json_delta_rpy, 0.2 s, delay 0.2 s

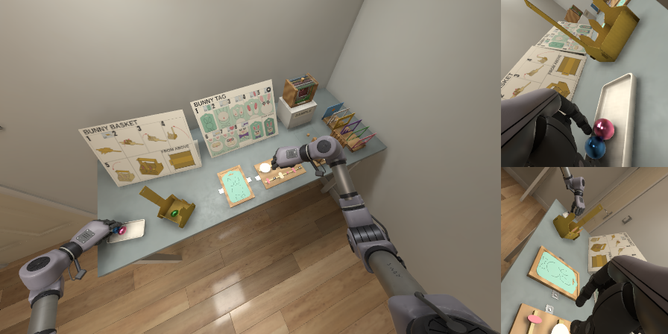R 534 -231 152, 28 12 -95, 17 97 17, 8, tips 15 30 124, 22 62 126, 5 44 74, -11 40 66, -27 38 60. L 497 514 31, 39 6 -92, -61 77 -21, 19, tips 15 -23 124, 23 -70 125, 5 -43 74, -11 -40 66, -27 -37 59. Base. Camera 223 -18 785, 47 -13 -87, -27 -96 0

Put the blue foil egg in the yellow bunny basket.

{"left": {"position": {"x": 0.2, "y": 0.4, "z": -0.1}}}
